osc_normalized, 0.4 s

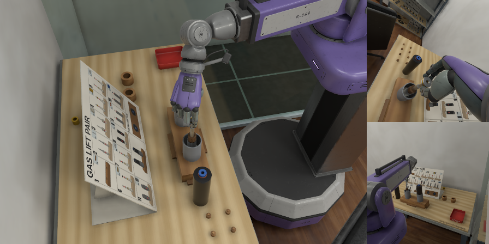R 564 225 984, 1 2 -100, 38 93 2, 22, tips 15 27 122, 24 64 123, 6 64 122, -8 30 71, -17 31 64. Base. Camera 697 779 1709, -12 -60 -79, -98 20 -1

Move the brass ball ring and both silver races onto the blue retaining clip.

[0.006, 0.426, 0.056, 0.000, 0.000, 0.000, 0.84, 0.000, 0.000, 0.000, 0.000, 0.000, 0.000, 0.000, 0.000, 0.000, 0.000, 0.000, 0.000, 0.000, 0.000, 0.000, 0.000, 0.000, 0.000]
